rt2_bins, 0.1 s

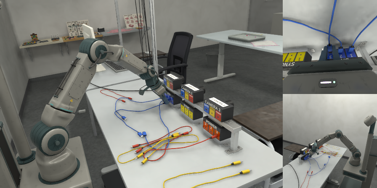R 677 234 49, 46 1 -89, 0 100 0, 15. Base. Camera 167 -804 609, 30 87 -40, 93 -37 -9

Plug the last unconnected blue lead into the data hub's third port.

0 129 128 128 128 128 128 254 128 128 128
